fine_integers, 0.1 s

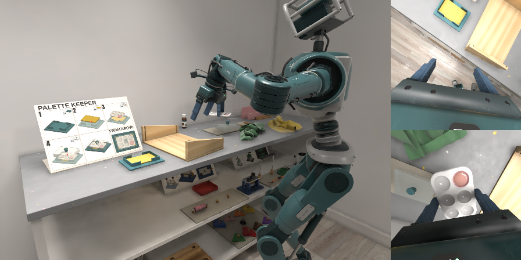R 488 -264 146, -1 -1 -100, -1 100 -1, 85. L 450 256 245, 41 -9 -91, -21 -98 0, 90. Base. Camera 165 1155 447, 31 -91 -27, -95 -32 0
48831,-26426,14621,155,-31314,157,8486,44961,25628,24474,30058,-3265,6629,9045,0,0,0

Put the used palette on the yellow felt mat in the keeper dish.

48761,-26400,14694,153,-31338,158,7857,44887,25665,24506,30057,-3261,6640,9045,2306,3471,781
